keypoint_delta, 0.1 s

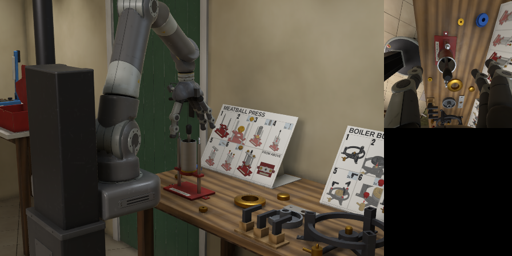R -11 401 1881, 5 100 4, 76 -6 65, 121, tips 0 -75 182, 30 94 177, 0 70 184, -30 91 178. Base. Camera 654, 0 21 98, 100 0 0

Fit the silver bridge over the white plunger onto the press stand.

R500500500476502480523498520t500483494i500496501m500521493r500499501 B500500500
